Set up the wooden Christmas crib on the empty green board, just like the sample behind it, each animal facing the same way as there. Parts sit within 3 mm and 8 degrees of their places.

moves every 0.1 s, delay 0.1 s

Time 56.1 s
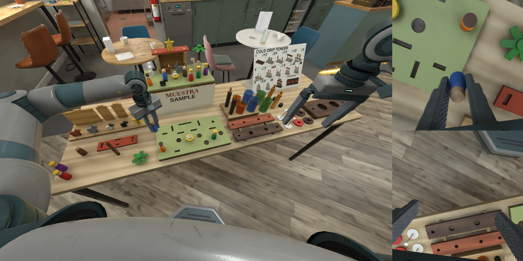C553 R599594326500600500401500511128e658549269 L451640354500600500430500428027e374573323

L565519484
L554519487
L540519490e534515516
L524516493
hold
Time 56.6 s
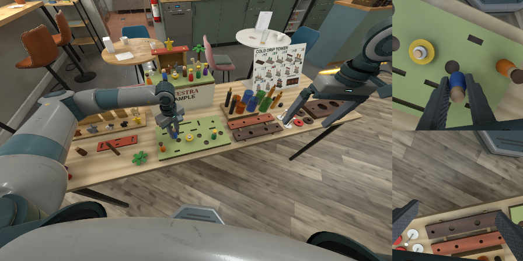C553 R599595326500600500401500511128e658549269 L473648348500600499430499428027e391580332

L504504498
hold
hold
hold
hold
hold
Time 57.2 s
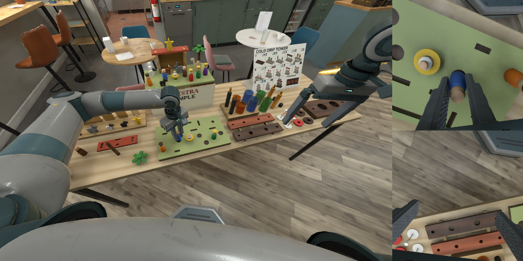C553 R599595326500600500401500511128e658549269 L476650348500600500430500428027e392581332

L498499499
hold
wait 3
L499501499
L499503499
L499505499
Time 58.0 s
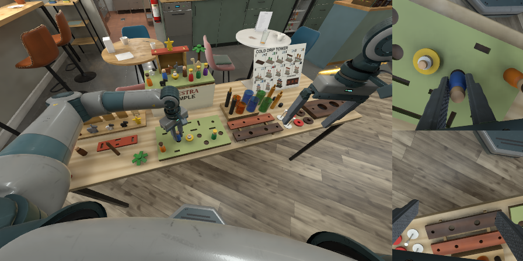C553 R599595326500600500401500511128e658549269 L475650348500600500430500428027e392581332

L499506499
L499506499
L499506499
L499505499
L499505499
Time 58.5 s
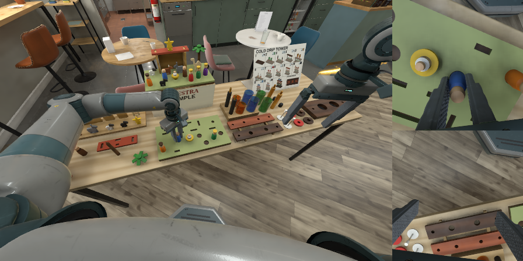C553 R599595326500600500401500511128e658549269 L475653348500600500430500428027e392582331

L499505499
L499505499
L499505499
L499504499
hold
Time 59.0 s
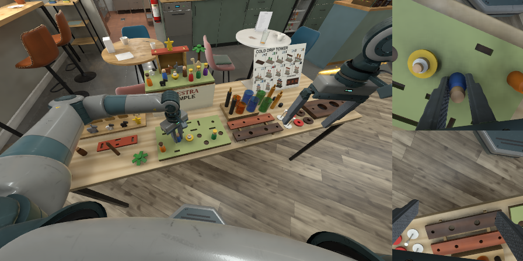C553 R599595326500600500401500511128e658549269 L475655348501600500430500428027e391584331

hold
L499501499500500500514
L499501499500500500512
hold
hold
L500494499
